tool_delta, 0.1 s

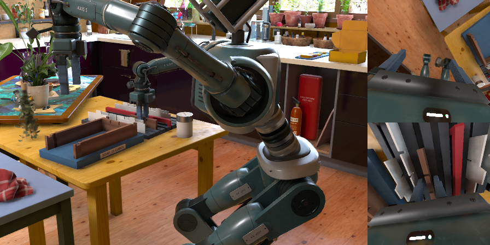R -172 517 1738, 0 100 0, 57 0 82, 25. L -294 234 1104, 0 100 0, 0 0 100, 110. Base. Camera 564, 0 29 96, 100 0 0

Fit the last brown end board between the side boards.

R500500500499500500475 L500500500 B500500500
